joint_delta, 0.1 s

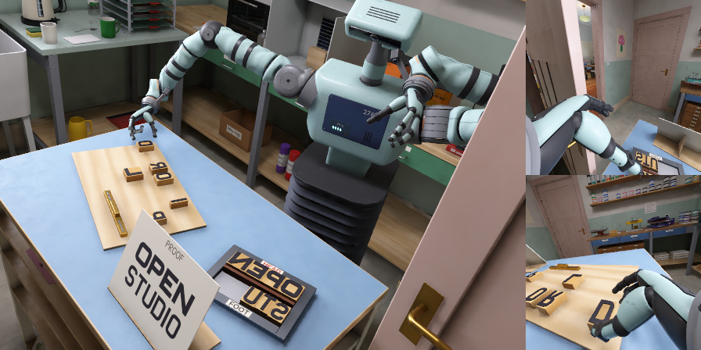R joints 32 110 -100 80 40 69 85, 312 -624 50, 45 68 -59, 84 -55 0, 39, tips 13 4 104, 13 75 105, 5 37 62. L joints 119 76 -64 130 -143 107 -77, 458 119 413, 52 -51 -69, -76 -64 -10, 81, tips 13 10 103, 18 -89 104, 3 -89 105. Torso joints 238. Base. Camera 1283 205 771, -78 -31 -55, -45 88 15

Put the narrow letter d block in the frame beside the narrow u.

R500484503508519481484494t500504500i500494500m500500499 L500499500500500501500500 B500500500
